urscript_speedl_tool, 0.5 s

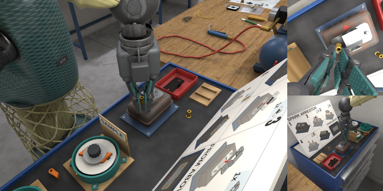R -22 346 368, 0 100 1, 100 0 9, 9. Camera 438, -4 67 74, 100 5 0

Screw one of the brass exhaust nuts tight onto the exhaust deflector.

speedl(in_tool([0.018, -0.037, -0.001, -0.01, 0.00, 1.99]), a=5)
rq_move(254)
